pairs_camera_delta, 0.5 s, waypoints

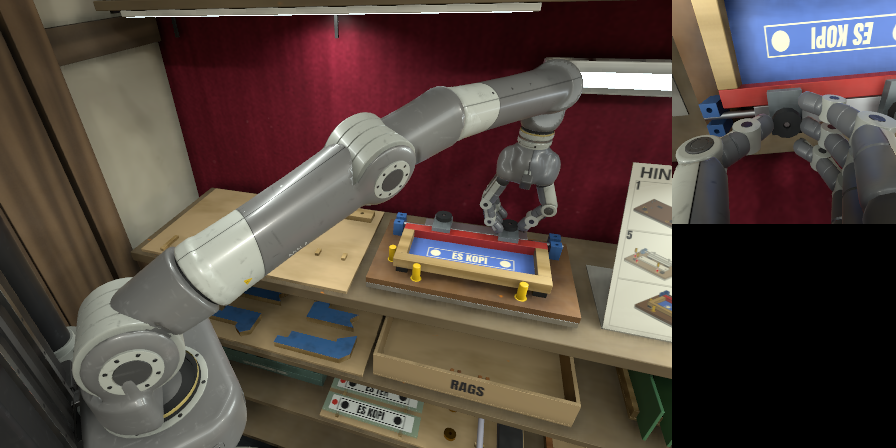R 381 -9 866, 2 83 56, -89 -24 39, 29, tips 0 -24 174, 30 24 177, 0 29 178, -30 23 177. Camera 582, -5 -84 -54

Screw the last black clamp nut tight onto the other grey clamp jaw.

position x=-2 y=+0 z=-2 rotation rx=+2.4 ry=+45.7 rz=+29.8 grip=-15 thumb thumb_x=+0 thumb_y=+8 thumb_z=-2 index index_x=+0 index_y=-4 index_z=+0 middle middle_x=+0 middle_y=-10 middle_z=-2 ring ring_x=+0 ring_y=-4 ring_z=+0
